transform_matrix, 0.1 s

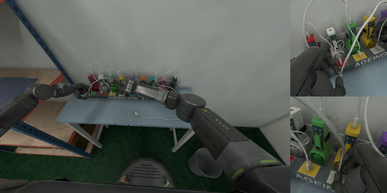R 573 212 62, 4 48 -88, 100 0 4, 0, tips 19 38 104, 19 57 107, 6 43 75, -10 40 66, -21 39 59. L 476 381 117, 8 -42 -90, -100 0 -9, 1, tips 17 -35 106, 19 -57 108, 6 -45 62, -10 -43 56, -22 -42 51. Base. Camera 89 7 580, 65 3 -76, 5 -100 0
right matrix: -0.024 0.999 0.036 0.573 0.876 0.003 0.482 0.212 0.481 0.043 -0.876 0.062; gripper: 0.000; thumb: 0.019 0.038 0.104; index: 0.019 0.057 0.107; middle: 0.006 0.043 0.075; ring: -0.010 0.040 0.066; little: -0.021 0.039 0.059
left matrix: -0.037 -0.996 0.082 0.476 -0.906 -0.001 -0.422 0.381 0.421 -0.090 -0.903 0.117; gripper: 0.001; thumb: 0.017 -0.035 0.106; index: 0.019 -0.057 0.108; middle: 0.006 -0.045 0.062; ring: -0.010 -0.043 0.056; little: -0.022 -0.042 0.051
base: 0.000 0.000 0.000

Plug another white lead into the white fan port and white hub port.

right matrix: -0.019 0.999 0.029 0.573 0.882 0.003 0.472 0.211 0.471 0.034 -0.881 0.047; thumb: 0.017 0.036 0.107; index: 0.019 0.058 0.108; ring: -0.010 0.041 0.066
left matrix: -0.036 -0.996 0.081 0.476 -0.906 -0.001 -0.423 0.381 0.421 -0.088 -0.903 0.117; gripper: 0.000; thumb: 0.017 -0.043 0.102; index: 0.021 -0.048 0.102; ring: -0.011 -0.043 0.056; little: -0.021 -0.041 0.051
